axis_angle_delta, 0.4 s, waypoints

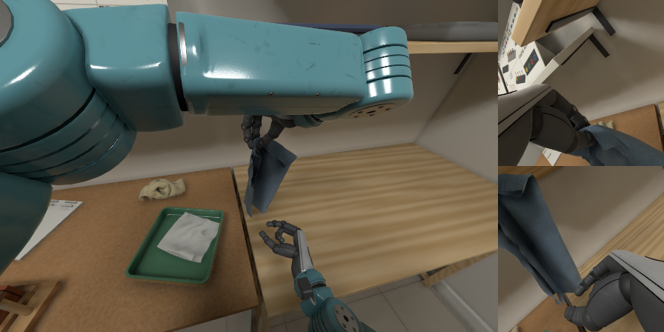R 412 -119 135, 73 65 -20, 67 -75 0, 9, tips 15 29 124, 16 64 125, 6 43 74. L 487 -100 368, 28 20 -94, -76 -55 -34, 0, tips 17 -38 125, 21 -53 126, 5 -48 126. Base. Head -12 38. Camera 178 -18 552, 77 -16 -62, -21 -98 0

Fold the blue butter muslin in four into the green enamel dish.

right position: 2.2 1.4 -0.3; rotation: 0.08 -0.06 -1.00 10.2; gripper: 1.2; thumb: 0.0 -0.2 0.0; index: 0.0 0.1 0.0; middle: 0.0 0.0 0.0
left position: 0.0 0.0 0.0; thumb: 0.2 -3.4 -1.7; index: -0.2 2.3 -1.1; middle: 0.0 1.2 -0.7
base: 0.0 0.0 0.0
head: -0.2 0.0
